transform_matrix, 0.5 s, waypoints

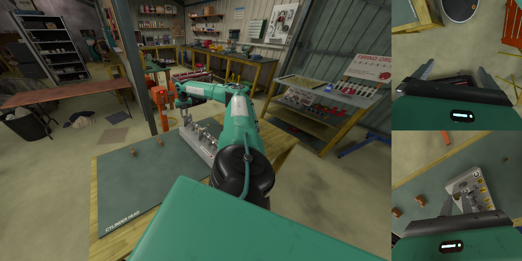R 493 -770 180, 0 0 -100, -77 -64 0, 22. L 377 296 575, -1 0 -100, -57 82 1, 110. Base. Head -66 38. Camera 90 -80 672, 32 -71 -62, -91 -41 0
right matrix: 0.640 -0.768 -0.002 0.493 -0.768 -0.640 0.000 -0.770 -0.002 0.002 -1.000 0.180; gripper: 0.022
left matrix: -0.825 -0.566 -0.007 0.377 -0.566 0.825 0.002 0.296 0.005 0.005 -1.000 0.575; gripper: 0.110
base: 0.000 0.000 0.000
head: -1.144 0.668

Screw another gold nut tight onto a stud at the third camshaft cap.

right matrix: 0.968 0.252 -0.004 0.493 0.252 -0.968 -0.001 -0.771 -0.004 0.000 -1.000 0.180
left matrix: -0.825 -0.566 -0.007 0.377 -0.566 0.825 0.001 0.296 0.005 0.005 -1.000 0.575
head: -1.142 0.668
